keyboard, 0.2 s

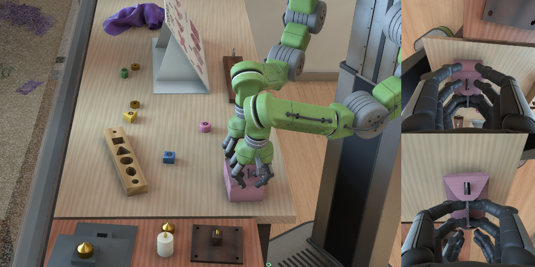R 155 1086 1446, 4 100 -7, 99 -3 10, 0, tips 18 -9 129, 18 7 130, -18 7 131, -18 -8 131. L 163 1079 1367, -2 97 22, -99 0 -10, 22, tips 18 19 147, 18 -19 146, -18 -19 147, -18 19 146. Base. Camera 1175, 2 57 82, 100 -3 0

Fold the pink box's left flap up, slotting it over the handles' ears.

L> d1 r11 s14
